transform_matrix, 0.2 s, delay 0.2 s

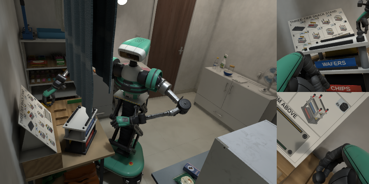R 483 -460 195, 2 0 -100, 90 -44 2, 16, tips 15 31 124, 24 63 125, 6 61 125, -10 42 58, -22 41 52. L 412 66 186, 6 -65 -76, -67 53 -52, 0, tips 21 -44 80, 18 -47 124, 6 -44 74, -10 -40 66, -22 -38 60. Base. Camera 1298 556 1014, -83 -31 -47, -41 90 13
right matrix: 0.442 0.897 0.020 0.483 0.897 -0.443 0.000 -0.460 0.009 0.018 -1.000 0.195; gripper: 0.016; thumb: 0.015 0.031 0.124; index: 0.024 0.063 0.125; middle: 0.006 0.061 0.125; ring: -0.010 0.042 0.058; little: -0.022 0.041 0.052
left matrix: -0.739 -0.671 0.064 0.412 -0.540 0.533 -0.651 0.066 0.403 -0.515 -0.756 0.186; gripper: 0.000; thumb: 0.021 -0.044 0.080; index: 0.018 -0.047 0.124; middle: 0.006 -0.044 0.074; ring: -0.010 -0.040 0.066; little: -0.022 -0.038 0.060
base: 0.000 0.000 0.000

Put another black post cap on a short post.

right matrix: 0.435 0.900 0.026 0.508 0.900 -0.436 0.007 -0.365 0.017 0.021 -1.000 0.228; gripper: 0.002; thumb: 0.015 0.039 0.122; index: 0.023 0.059 0.125; middle: 0.006 0.059 0.125; ring: -0.010 0.041 0.058; little: -0.021 0.041 0.052
left matrix: -0.739 -0.671 0.064 0.413 -0.540 0.533 -0.651 0.066 0.403 -0.515 -0.757 0.186; thumb: 0.021 -0.045 0.081; index: 0.018 -0.048 0.125; middle: 0.006 -0.044 0.075; ring: -0.010 -0.040 0.067
